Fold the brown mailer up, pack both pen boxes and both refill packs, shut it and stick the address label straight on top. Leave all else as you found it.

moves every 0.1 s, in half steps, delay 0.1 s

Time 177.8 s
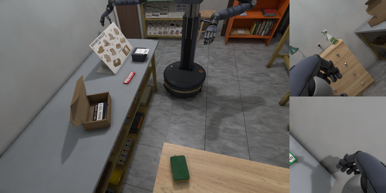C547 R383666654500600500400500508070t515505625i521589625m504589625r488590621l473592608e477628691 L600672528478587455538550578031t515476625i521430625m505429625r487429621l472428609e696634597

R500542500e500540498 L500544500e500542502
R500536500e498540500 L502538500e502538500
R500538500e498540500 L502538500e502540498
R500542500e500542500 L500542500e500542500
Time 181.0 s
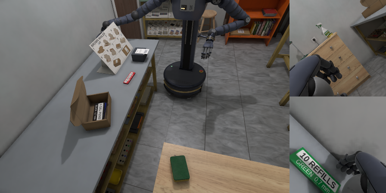C547 R364699620500600500401500511070t515505625i521589625m504589625r488590621l473592608e458652659 L600701528478587455538550578031t515476625i521430625m505429625r487429621l472428609e696664596

hold
hold
R502500500
hold
R502498500
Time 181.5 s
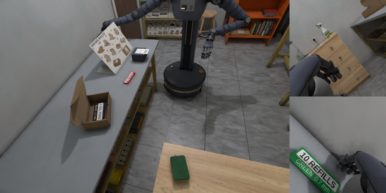C547 R364699620500600500401500511070t515505625i521589625m504589625r488590621l473592608e459652659 L600701528478587455538550578031t515476625i521430625m505429625r487429621l472428609e696664596

hold
hold
hold
R500516500500502500500t500504500i500495500m500495500r500495500l500494501
R500530500
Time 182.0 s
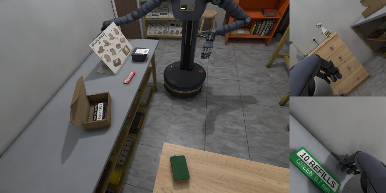C547 R365699620500600500401500511070t515505625i521589625m504589625r488590621l473592608e459652659 L600701528478587455538550578031t515476625i521430625m505429625r487429621l472428609e696664596

R500526498500502500500t500504500i500495500m500495500r500495500l500494500
R500512500t500504500i500495500m500495500r500495500l500496500
R500506500i500495500m500495500r500495500l500496500
Rt500504500i500495500m500495500r500495500l500495500
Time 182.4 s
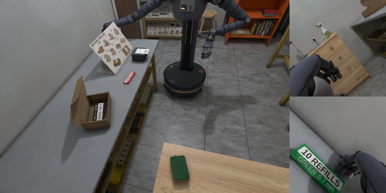C547 R364704620500600500401500512059t515509625i521583625m504583625r488584621l473584609e459653658 L600701528479587455538550578031t515476625i521430625m505429625r487429621l472428609e696664596

R500504500t500504500i500495500m500495500r500495500
Rt500504500i500495500m500495500r500495500l500496500
R502502500t500504500i500495500m500495500r500495500l500495500
Rt500504500i500495500m500495500r500495500
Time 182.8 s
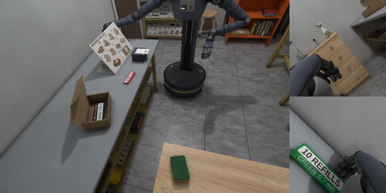C547 R364704620500600500401500512047t515514625i521576625m504576625r488577621l473578609e459654657 L600701528478587455538550578031t515476625i521430625m505429625r487429621l472428609e696664596

Rt500505500i500495500m500495500r500495500l500496500
Rt500505500i500495500m500495500r500495500l500495500
Rt500500499i500499500m500495500r500495500 L500500500
Rt500502500i500498500m500499500r500495500l500495500
